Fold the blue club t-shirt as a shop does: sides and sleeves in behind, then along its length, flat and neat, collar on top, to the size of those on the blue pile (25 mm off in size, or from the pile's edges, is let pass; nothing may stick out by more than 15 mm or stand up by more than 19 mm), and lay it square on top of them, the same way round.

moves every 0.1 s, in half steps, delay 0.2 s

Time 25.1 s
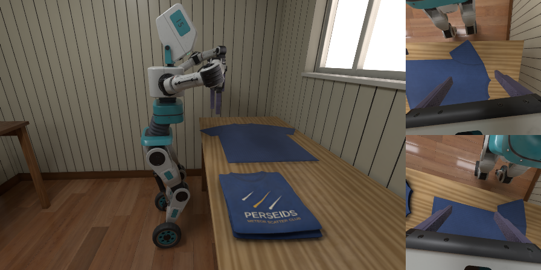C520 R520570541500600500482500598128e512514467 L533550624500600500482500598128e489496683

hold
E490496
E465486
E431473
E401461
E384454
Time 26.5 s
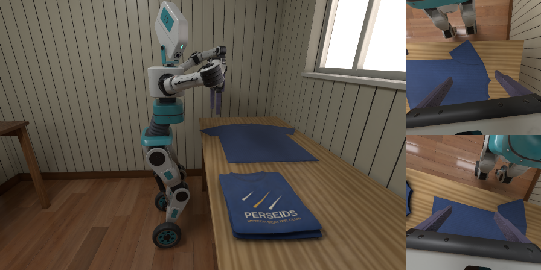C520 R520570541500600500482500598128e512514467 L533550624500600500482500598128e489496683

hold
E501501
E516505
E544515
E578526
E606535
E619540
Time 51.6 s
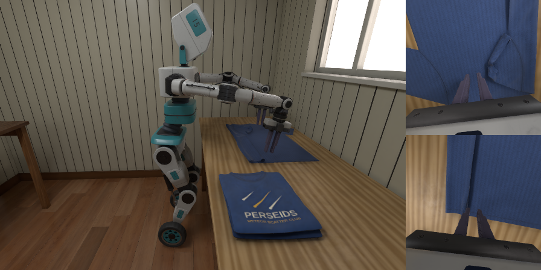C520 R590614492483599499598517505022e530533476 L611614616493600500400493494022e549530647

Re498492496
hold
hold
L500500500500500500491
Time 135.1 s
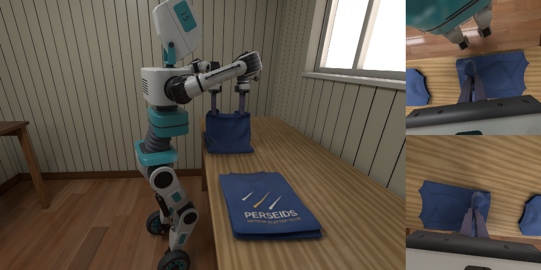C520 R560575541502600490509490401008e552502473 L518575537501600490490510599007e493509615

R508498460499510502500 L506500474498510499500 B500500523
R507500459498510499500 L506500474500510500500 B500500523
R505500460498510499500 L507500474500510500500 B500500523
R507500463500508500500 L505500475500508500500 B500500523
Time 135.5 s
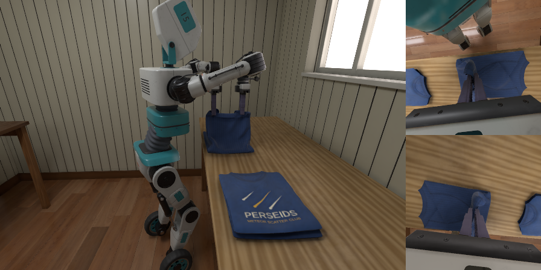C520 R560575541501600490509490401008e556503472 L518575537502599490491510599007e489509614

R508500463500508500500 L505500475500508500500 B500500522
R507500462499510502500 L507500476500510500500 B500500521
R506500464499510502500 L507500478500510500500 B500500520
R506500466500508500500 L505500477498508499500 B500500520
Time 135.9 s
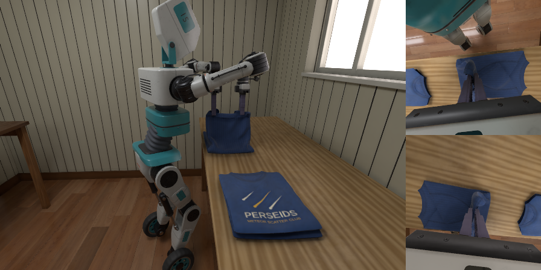C520 R560575540502599490508490401008e559503472 L518575537501600490491510599007e485509611

R506500466498508499500 L504500479498506499500 B500500519
R506500467498508499500 L505500479500508500500 B500500518
R508500469500508500500 L505500479500508500500 B500500516
R507500470500506500500 L504500481500506500500 B500500515
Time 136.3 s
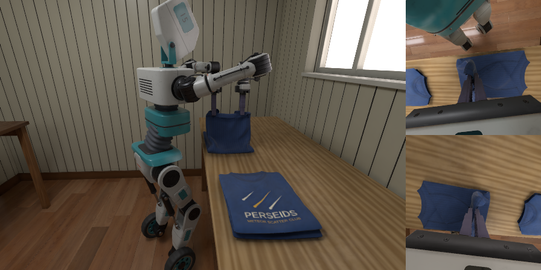C520 R560575540502599490508489401008e562504472 L518575536501599490491510599007e482510610

R504500471500506500500e496498472 L503500482500506500500 B500500514
R504500475500506500500 L505500484500506500500 B500500513
R503500477499506502500 L504500485498506499500 B500500512
R505500478499506502500 L504500485498506499500 B500500510
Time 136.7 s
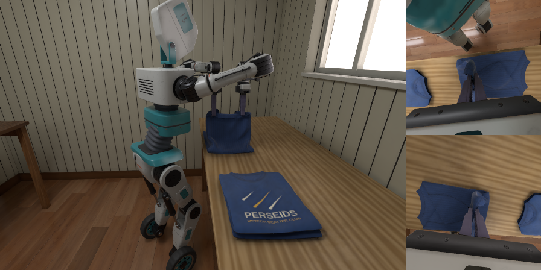C520 R561575539502599490507490401008e564504470 L518575536501600490492510599007e480510608

R504500480500504500500 L503500487500506500500 B500500509
R503500481500504500500 L502500488 B500500508
R502500486500504500500 L502498491500502500500 B500500506
R502500488 L502500491500504500500 B500500504
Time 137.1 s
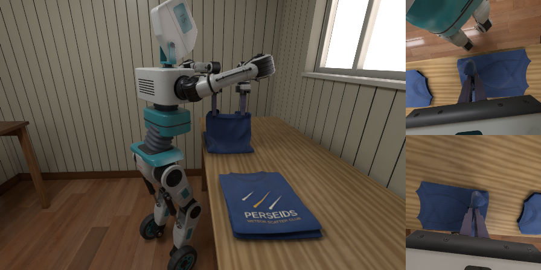C520 R561575538501599490506490401008e565505469 L518575535501599490494510599007e479510606

R503500490498502499500 L501500493 B500500503
R502500491 L502500494
R500500494500502500500
R501498496 L501500498500502500500
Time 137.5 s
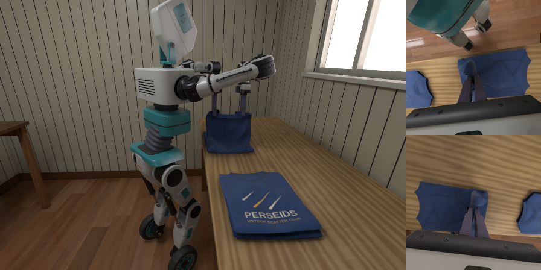C520 R561575537501599490506490401008e565505469 L518575534501600490494510599007e478510605

R501498496 L500500497
hold
hold
hold
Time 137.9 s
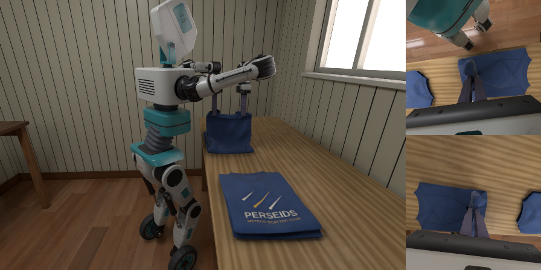C520 R561575536501599490505490401008e565506467 L519575534501600490495510599007e479510604

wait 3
R501504508 L501504508
R498508517497500500500 L498508517497500500500
R499510523 L497510521494500500500
R497512524496498499500 L497510524
R499512526496498499500 L497512524496498499500
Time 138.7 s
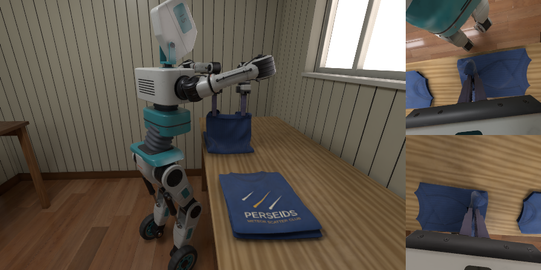C520 R561575537501599490505490401008e565505470 L519576535501600490495510599007e478511606

R499514528494500500500 L499514526494498500500
R498516530 L498516530494500500500
R499518531497500500500 L499518531494500500500
R499518531496498499500 L498520530494500500500
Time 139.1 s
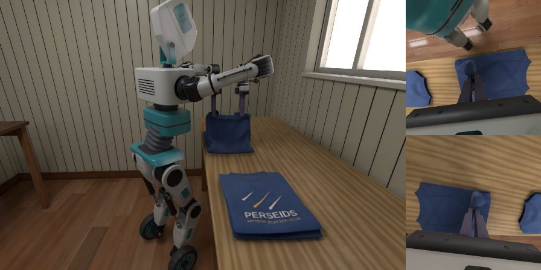C520 R561578542502599486505486401008e566505478 L518578540501599486494514599007e475514612

R498520533494498500500 L497520531494498500500
R498520533494500500500 L497520531494498500500
R498522533493500499500 L498522533493500499500
R498524533494500498500 L498524533493500499500
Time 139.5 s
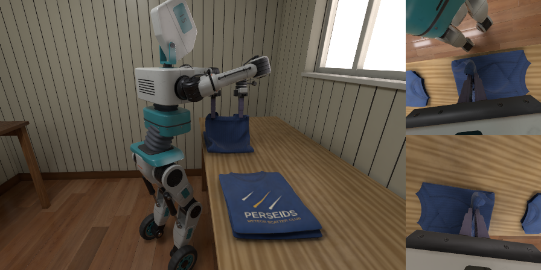C520 R561582550501598482506482402008e566506488 L518583548501598481494519598007e471519619

R497526534496500499500 L498526533493500499500
R498526533494500500500 L498528530493500499500
R498528530493500499500 L498528530494500500500
R498528530493498499500 L498528533494500500500
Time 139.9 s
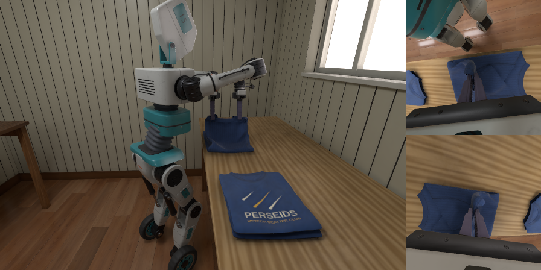C520 R560588557501597477506477403008e565509499 L517588555502597476494524597007e465524626

R498528530493498499500 L499528531493500499500
R498530530494500498500 L499528528493500499500
R498528530494500498500 L498528527493500499500
R499528528494500500500 L498528527493500499500
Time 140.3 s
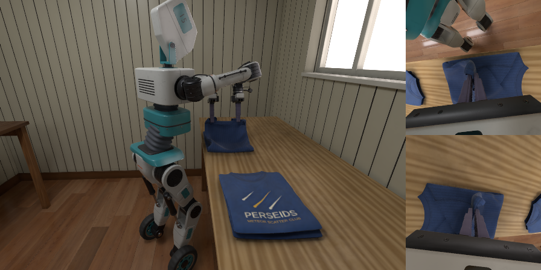C520 R560593563502596472507472404008e562513510 L517594561502596472494528596007e459530631

R499528526494500500500 L498528527494500500500
R497528524496500499500 L499526526494500500500
R499526523496500499500 L499526523494500500500
R499524523496500499500 L499524520496498499500
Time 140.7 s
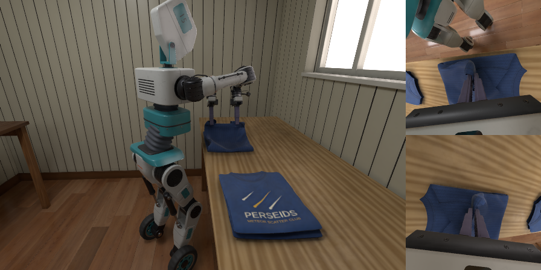C520 R559600570502594466506466406008e558518520 L516601568502594466494534594007e454535635

R500524521496500499500 L500524518496498499500
R500524518496500499500 L500522518496500499500
R500522516496500499500 L498520517496500499500
R498518514497500497500 L498518514496500499500
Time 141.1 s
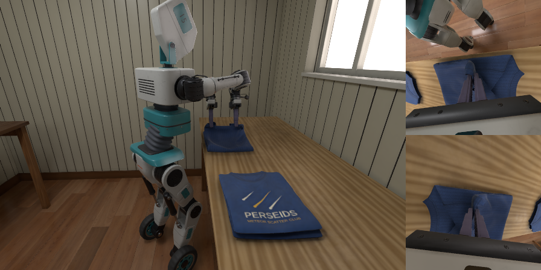C520 R559606575502593462506462408008e553524528 L516606572502593463494538592007e450539637

R500514513498498499500 L498516511
R499510507 L499508507
hold
hold
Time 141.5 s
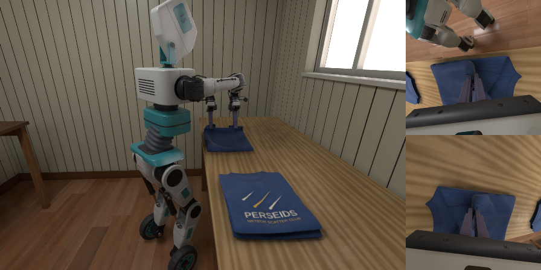C520 R559610578503592460506460409008e549528533 L516610576503592460494540591007e448542638

hold
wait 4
R499502504 L500504503
R501506508 L499506507
R499510510 L499508510
